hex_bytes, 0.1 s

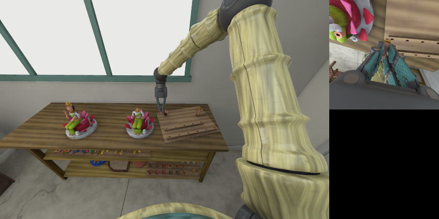R -23 501 660, 0 97 -23, 100 0 2, 12. Base. Head -19 38. Camera 702, 0 61 79, 100 0 0

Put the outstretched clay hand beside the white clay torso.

78B6BB7E280A7F783EFFF800800800800800
